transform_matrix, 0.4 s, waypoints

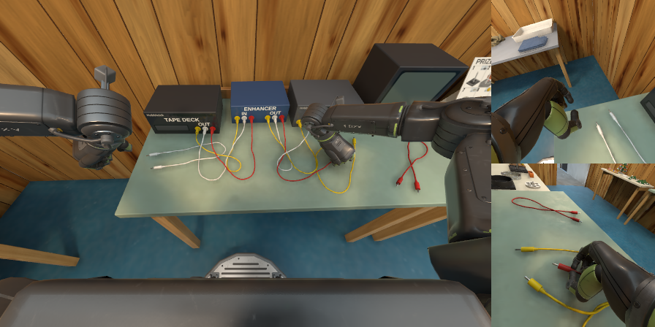R 493 -342 825, 29 -28 -92, -71 -70 0, 0, tips 18 36 105, 20 53 107, 6 44 69, -10 40 61, -21 40 55. L 385 339 979, 39 7 -92, 19 -98 0, 7, tips 17 -31 106, 18 -63 108, 6 -44 74, -10 -40 66, -22 -39 60. Base. Head 0 54. Camera 96 0 1326, 59 0 -81, 0 -100 0
right matrix: 0.644 -0.709 0.287 0.493 -0.650 -0.705 -0.283 -0.342 0.403 -0.004 -0.915 0.825; gripper: 0.000; thumb: 0.018 0.036 0.105; index: 0.020 0.053 0.107; middle: 0.006 0.044 0.069; ring: -0.010 0.040 0.061; little: -0.021 0.040 0.055
left matrix: 0.900 0.186 0.394 0.385 0.172 -0.982 0.072 0.339 0.401 0.003 -0.916 0.979; gripper: 0.007; thumb: 0.017 -0.031 0.106; index: 0.018 -0.063 0.108; middle: 0.006 -0.044 0.074; ring: -0.010 -0.040 0.066; little: -0.022 -0.039 0.060
base: 0.000 0.000 0.000
head: 0.001 0.941

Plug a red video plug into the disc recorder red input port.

right matrix: 0.713 -0.602 0.358 0.510 -0.565 -0.797 -0.213 -0.331 0.414 -0.051 -0.909 0.865; thumb: 0.018 0.038 0.105; index: 0.020 0.051 0.107; middle: 0.006 0.044 0.066; ring: -0.010 0.041 0.059; little: -0.021 0.041 0.054
left matrix: 0.900 0.186 0.395 0.385 0.173 -0.982 0.070 0.339 0.401 0.005 -0.916 0.979; thumb: 0.017 -0.032 0.106; index: 0.018 -0.063 0.107
head: -0.001 0.941
